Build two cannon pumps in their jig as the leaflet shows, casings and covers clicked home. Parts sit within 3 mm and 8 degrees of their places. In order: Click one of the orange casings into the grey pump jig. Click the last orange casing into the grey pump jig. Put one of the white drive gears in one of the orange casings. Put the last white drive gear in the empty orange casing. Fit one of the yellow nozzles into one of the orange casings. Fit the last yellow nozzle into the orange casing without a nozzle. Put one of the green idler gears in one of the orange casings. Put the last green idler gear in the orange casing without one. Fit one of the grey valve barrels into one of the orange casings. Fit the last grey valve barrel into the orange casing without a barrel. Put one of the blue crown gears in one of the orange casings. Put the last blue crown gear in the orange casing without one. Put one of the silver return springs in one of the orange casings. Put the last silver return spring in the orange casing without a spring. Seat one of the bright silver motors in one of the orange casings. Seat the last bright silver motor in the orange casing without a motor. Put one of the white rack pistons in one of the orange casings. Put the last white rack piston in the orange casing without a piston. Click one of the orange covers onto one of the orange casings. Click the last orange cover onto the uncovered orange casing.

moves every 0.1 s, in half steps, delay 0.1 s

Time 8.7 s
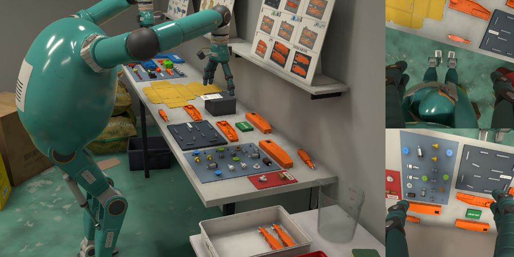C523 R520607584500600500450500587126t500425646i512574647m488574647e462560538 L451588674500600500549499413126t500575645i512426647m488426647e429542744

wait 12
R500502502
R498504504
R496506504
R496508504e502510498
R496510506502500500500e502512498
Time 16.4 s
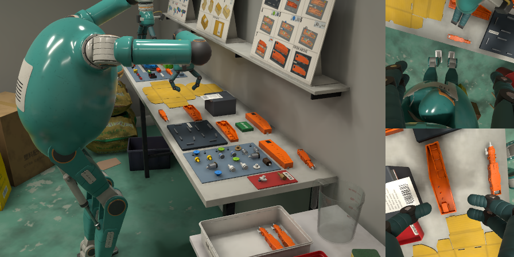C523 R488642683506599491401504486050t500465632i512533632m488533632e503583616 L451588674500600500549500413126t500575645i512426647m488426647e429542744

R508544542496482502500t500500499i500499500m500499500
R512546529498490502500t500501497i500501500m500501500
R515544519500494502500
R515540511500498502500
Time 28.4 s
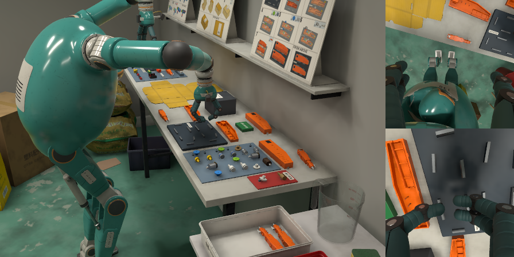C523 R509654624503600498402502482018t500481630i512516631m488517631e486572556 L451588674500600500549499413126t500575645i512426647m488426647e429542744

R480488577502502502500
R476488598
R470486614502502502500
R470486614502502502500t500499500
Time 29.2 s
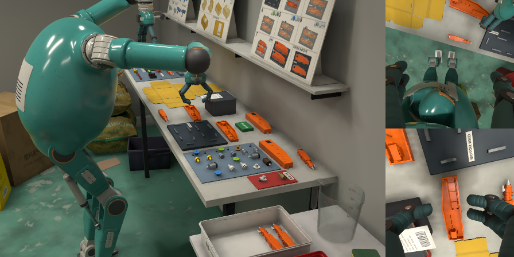C523 R499649663500600500401500485048t500467630i512531631m488532631e501584587 L451588674500600500549500413126t500575645i512426647m488426647e429542744

hold
hold
R501510490502502498500
R501520484504504498500
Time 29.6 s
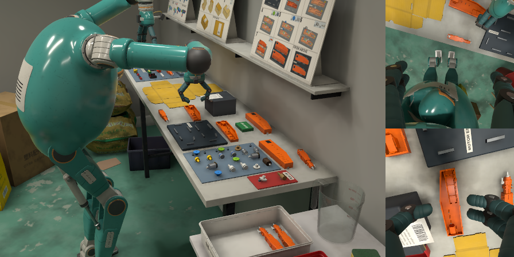C523 R498649665500600500401500485048t500467630i512531631m488532631e502585590 L451588674500600500549499413126t500575645i512426647m488426647e429542744

R501534490
R500542502
R501540510498498502500
R503532512498496502500
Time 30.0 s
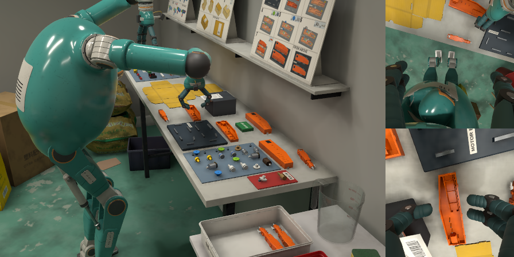C523 R498657664500600501401500487048t500467630i512532631m488532631e501588588 L451588674500600500549499413126t500575645i512426647m488426647e429542744

R503518510
hold
hold
R500516500498500498500
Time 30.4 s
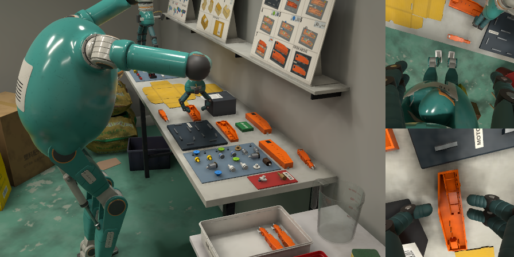C523 R498660665500600501401500485048t500467630i512532631m488532631e501591591 L451588674501600500549499413126t500575645i512426647m488426647e429542744

R500530500
R500532500
R500524498
R500512498
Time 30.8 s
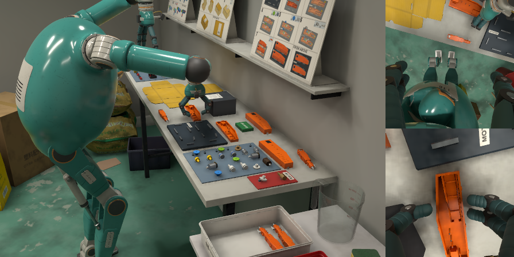C523 R498666665500600500401500485048t500467630i512532631m488532631e501593591 L451588674500600500549499413126t500575645i512426647m488426647e429542744

hold
hold
R502502502t500504500i500496500m500495500
hold
Rt500504500i500495500
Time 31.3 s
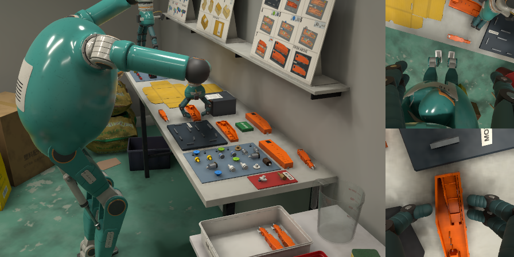C523 R498667665501600500401500485046t500468630i512531631m488531631e501594592 L451588674501600500549499413126t500575645i512426647m488426647e429542744

Rt500506500i500495500m500495500
Ri500495500m500495500
Rt500499500i500495500m500499500
Rt500500499i500499499m500498499
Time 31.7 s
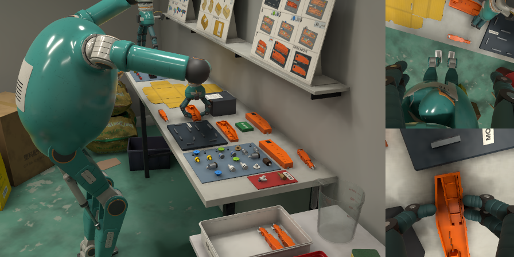C523 R499667665501600500401501485037t500472630i512525631m488527632e501594592 L451588674501600500549499413126t500575645i512426647m488426647e429542744

Rt500503498i500498498m500496498
Ri500499499
R500498500t500504499i500498500
R500490500i500498500
R500480498
R501470484500502498500t500505498i500497499m500496499
